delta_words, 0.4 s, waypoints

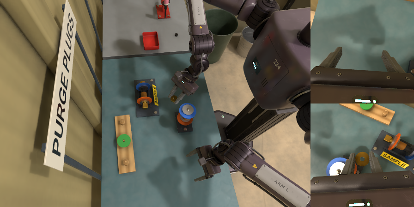R 98 822 444, -43 83 -35, -64 0 77, 31. L 178 904 150, -48 87 -13, -26 0 97, 95. Base. Camera 1819, 1 89 45, 100 -1 0

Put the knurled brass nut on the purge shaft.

R right 65 down 1 near 35 ccw 6 tipright 1 close 31 L near 1 B500500500
